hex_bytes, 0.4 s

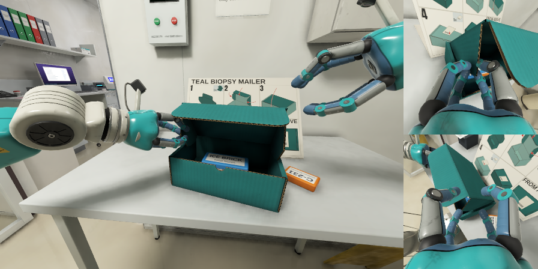R 187 21 256, -64 55 53, 74 63 25, 53, tips 0 -33 123, 33 0 123, 0 33 123, -33 0 124. L -52 120 323, 71 34 62, 49 -87 -8, 14, tips 0 17 126, 8 0 123, 0 -11 125, -13 0 125. Base. Head 6 21. Camera 1051, 0 35 94, 100 0 0

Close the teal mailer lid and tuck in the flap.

97A4989998115F350C94A800800800800800800800800800800800800800800800800800800FFF8008008008087F37F6800800800800800800800800800800800
